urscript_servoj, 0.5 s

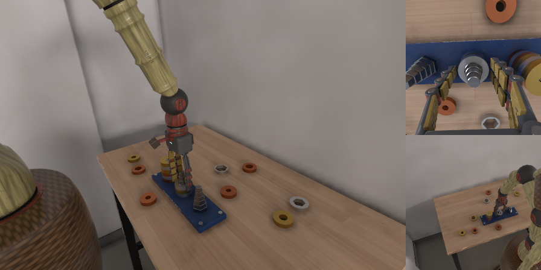R joints 19 14 40 102 1 24 -2, 471 -152 70, 0 1 -100, 31 95 1, 66. Torso joints 324. Base. Camera 3 -643 533, 70 58 -41, 62 -79 -6
servoj([0.3373, 0.2444, 0.6948, 1.7883, 0.0185, 0.4148, -0.0427])
rq_move(127)
set_torso([0.324])
set_base([0.000, 0.000, 0.0000])

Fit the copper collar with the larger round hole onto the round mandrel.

servoj([0.3411, 0.3325, 0.6053, 1.6337, 0.0131, 0.5729, -0.0406])
rq_move(108)
